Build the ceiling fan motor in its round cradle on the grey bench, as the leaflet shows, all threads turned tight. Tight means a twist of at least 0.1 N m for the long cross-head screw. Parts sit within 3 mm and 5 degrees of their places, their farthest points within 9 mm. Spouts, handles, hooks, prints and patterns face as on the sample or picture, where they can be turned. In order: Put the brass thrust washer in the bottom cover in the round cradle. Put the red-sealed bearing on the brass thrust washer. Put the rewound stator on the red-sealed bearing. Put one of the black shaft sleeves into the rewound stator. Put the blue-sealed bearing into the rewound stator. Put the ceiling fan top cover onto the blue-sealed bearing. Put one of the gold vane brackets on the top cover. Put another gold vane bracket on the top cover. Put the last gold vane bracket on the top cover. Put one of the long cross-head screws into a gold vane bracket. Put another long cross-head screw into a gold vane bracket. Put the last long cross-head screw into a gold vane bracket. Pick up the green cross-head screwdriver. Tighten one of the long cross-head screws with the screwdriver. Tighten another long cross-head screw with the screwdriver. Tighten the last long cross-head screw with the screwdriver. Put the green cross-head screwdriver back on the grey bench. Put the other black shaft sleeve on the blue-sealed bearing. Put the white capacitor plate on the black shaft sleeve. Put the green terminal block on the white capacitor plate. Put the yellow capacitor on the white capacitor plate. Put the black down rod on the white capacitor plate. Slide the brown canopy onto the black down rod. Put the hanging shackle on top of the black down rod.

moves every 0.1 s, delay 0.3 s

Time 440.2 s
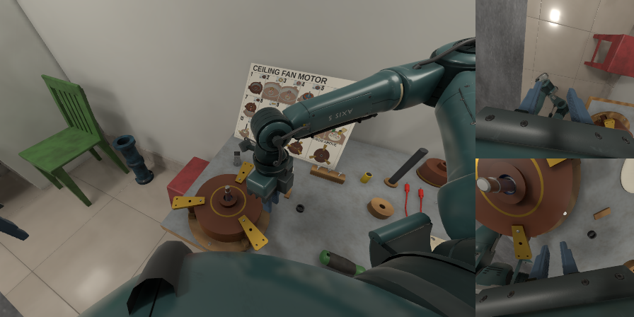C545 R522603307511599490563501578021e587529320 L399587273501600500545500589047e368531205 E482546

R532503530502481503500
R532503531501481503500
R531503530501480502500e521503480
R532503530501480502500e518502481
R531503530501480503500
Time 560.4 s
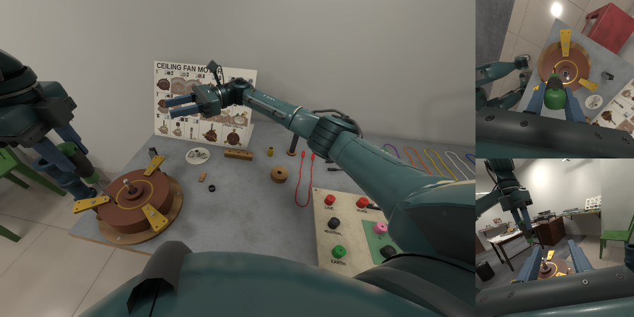C545 R453566357410499456456500590049e552564325 L424566307499600500493500600032e379513247 E482546

L530501493500488500500
L519501496500489500500
L508500499500475499500
L503500500500459499500e505489497
L500500500500451500500
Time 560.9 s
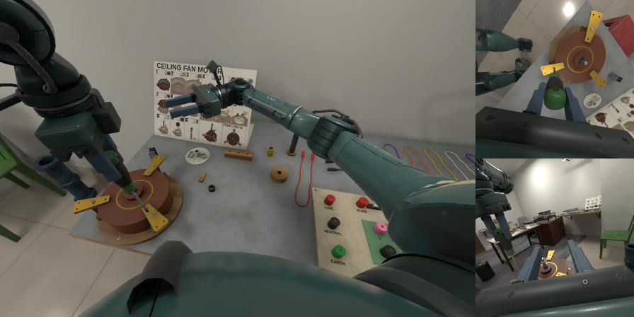C545 R453566357410499456456500590049e552564325 L444566303499600500466500594032e386507255 E482546

L499499500500450500500
L499499500500448500500
L500500500501449500500e506486495
L500500500500449500500
L500500500500449500500
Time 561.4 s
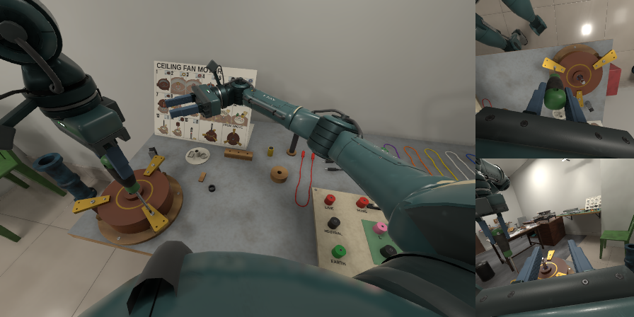C545 R453566357410499456456500590049e552564325 L445566302500600500410500544032e389502254 E482546

L500500500500448500500e508486495
L500500500501448500500
L500499500500449500500
L499500500500449500500
L500500500500449500500e512484494
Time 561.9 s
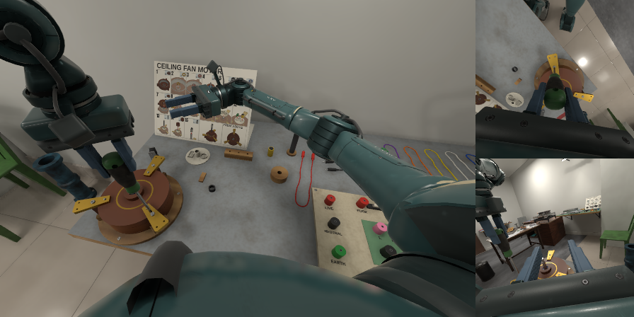C545 R453566357410499456456500590049e552565325 L445566303500600500411500454032e393496252 E482546

L500500500500449500500
L500499500500449500500
L500499500501452500500
L500499500501470500500
L500500500500489500500
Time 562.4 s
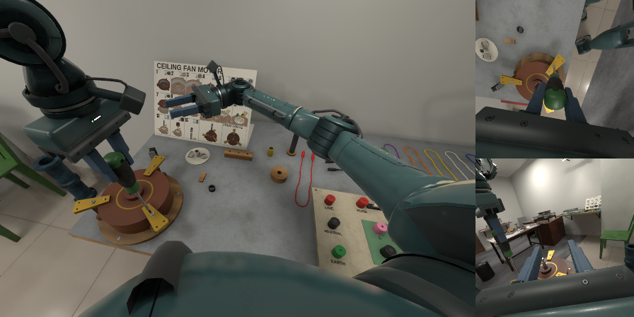C545 R453566357410499456456500590049e552565325 L445566303500600499484499401032e398488249 E482546

hold
hold
L501502500
L502505500500500500500
L501507500
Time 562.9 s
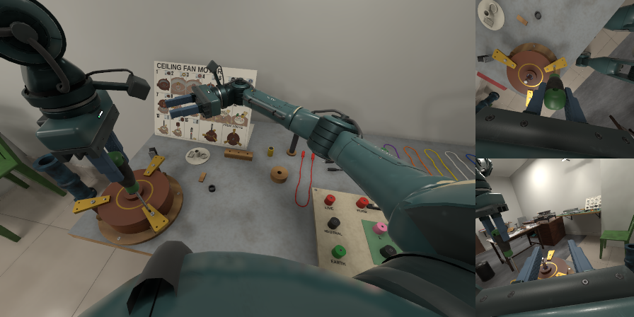C545 R453566357410499456456500590049e552564325 L445566303500600500520500402032e402485248 E482546

L500506500500504500500
L500504500500525500500
L500503499500548500500
L499502499499560500500e485517505
L499502499499562500500
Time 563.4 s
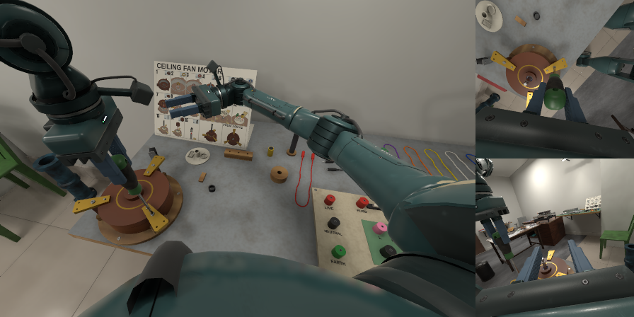C545 R453566357410499456456500590049e552565325 L446568303500600500514500401032e402485249 E482546

L499502499499562500500
L499502500499563500500
L498502500499562500500e488517505
L498502500499563500500
L499502500500562500500
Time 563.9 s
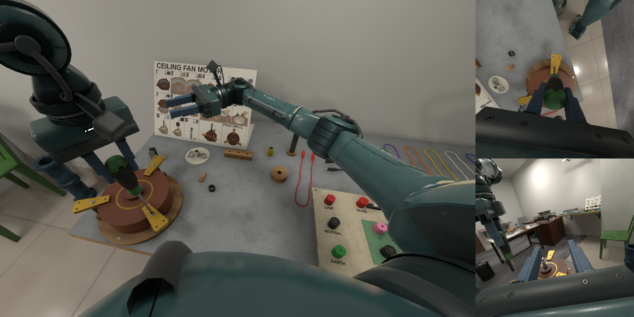C545 R453566357410499456456500590049e552564325 L445568303500600500421500439032e395493252 E482546

L499502500500563500500e492515504
L499502500499562500500
L499502501499563500500
L499502501500562500500e495514504
L499502501500563500500
